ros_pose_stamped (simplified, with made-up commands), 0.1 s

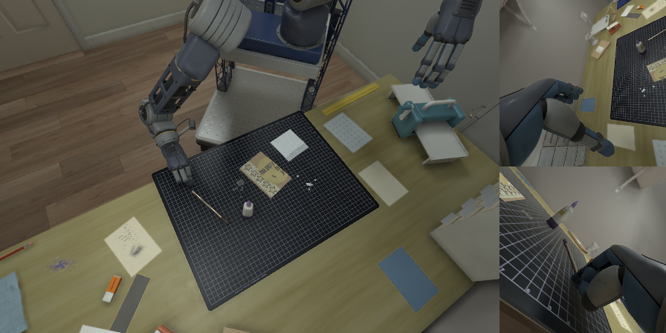R 748 -64 11, 42 37 -83, 62 55 56, 0, tips 18 37 67, 15 40 104, 5 37 63, -9 34 56. L 532 373 356, 0 0 -100, -100 0 0, 81, tips 13 10 103, 18 -89 104, 3 -89 105, -11 -90 102. Camera 1008 152 666, -47 -9 -88, -26 97 5
right_pose: {position: {x: 0.7477, y: -0.0638, z: 0.0111}, orientation: {x: 0.393, y: 0.872, z: 0.266, w: 0.120}}
right_gripper: {position: 0.0000}
right_thumb: {thumb_x: 0.0181, thumb_y: 0.0372, thumb_z: 0.0674}
right_index: {index_x: 0.0146, index_y: 0.0402, index_z: 0.1043}
right_middle: {middle_x: 0.0049, middle_y: 0.0369, middle_z: 0.0627}
right_ring: {ring_x: -0.0088, ring_y: 0.0341, ring_z: 0.0561}
left_pose: {position: {x: 0.5319, y: 0.3728, z: 0.3555}, orientation: {x: 0.707, y: -0.707, z: 0.000, w: 0.001}}
left_gripper: {position: 0.0806}
left_thumb: {thumb_x: 0.0126, thumb_y: 0.0103, thumb_z: 0.1033}
left_index: {index_x: 0.0178, index_y: -0.0890, index_z: 0.1043}
left_middle: {middle_x: 0.0034, middle_y: -0.0895, middle_z: 0.1053}
left_ring: {ring_x: -0.0106, ring_y: -0.0901, ring_z: 0.1021}

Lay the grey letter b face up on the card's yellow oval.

right_pose: {position: {x: 0.7723, y: -0.0855, z: 0.0110}, orientation: {x: 0.351, y: 0.890, z: 0.271, w: 0.107}}
right_thumb: {thumb_x: 0.0181, thumb_y: 0.0373, thumb_z: 0.0674}
right_index: {index_x: 0.0143, index_y: 0.0392, index_z: 0.1047}
right_middle: {middle_x: 0.0048, middle_y: 0.0365, middle_z: 0.0633}
right_ring: {ring_x: -0.0089, ring_y: 0.0341, ring_z: 0.0560}
left_pose: {position: {x: 0.5318, y: 0.3730, z: 0.3554}, orientation: {x: 0.707, y: -0.707, z: 0.000, w: 0.001}}
